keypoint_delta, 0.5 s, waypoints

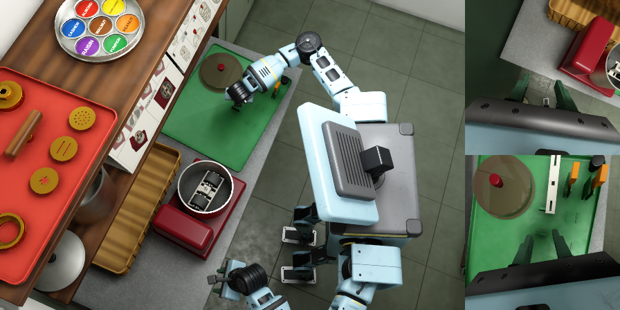R 77 1666 938, 6 91 42, 99 -1 -13, 39. L -2 1477 170, -43 90 8, 20 1 98, 50. Base. Camera 1797, 3 93 38, 100 -3 0

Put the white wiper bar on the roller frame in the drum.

R539566605541499509522499478 L500500500 B500500500
